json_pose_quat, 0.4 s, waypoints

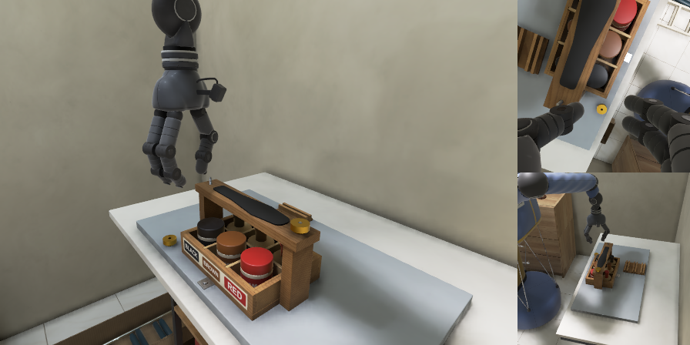R 659 -70 207, 1 -2 -100, -92 -39 0, 51, tips 0 -38 176, 15 36 178, -15 36 178. Base. Camera 445 -565 376, 58 75 -31, 80 -60 3
{"arm": {"position": [0.659, -0.070, 0.207], "rotation": [0.004, 0.833, -0.553, 0.009], "gripper": 0.051, "thumb": [0.000, -0.038, 0.176], "index": [0.015, 0.036, 0.178], "middle": [-0.015, 0.036, 0.178]}, "base": [0.000, 0.000, 0.000]}

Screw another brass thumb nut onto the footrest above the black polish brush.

{"arm": {"position": [0.638, -0.011, 0.139], "rotation": [0.001, 0.877, -0.481, 0.003], "thumb": [0.000, -0.037, 0.176]}}
